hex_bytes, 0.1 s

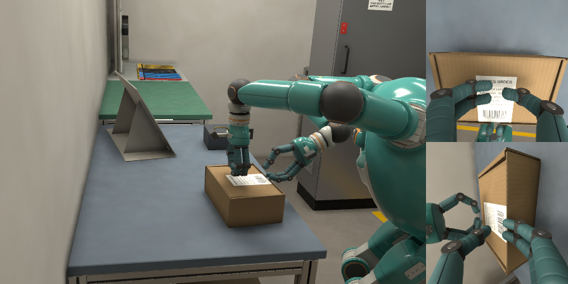R 188 459 1169, -85 49 -22, 46 87 15, 18, tips 0 -19 146, 12 18 146, -12 16 146. L 86 461 1141, 0 100 -1, -27 1 96, 14, tips 0 16 130, 12 -15 131, -12 -16 131. Base. Camera 566, 1 31 95, 100 -5 0

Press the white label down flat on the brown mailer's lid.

800800800800800800D83800800800800800800800800800800800800800800800E36800800800800800800800800800800800800
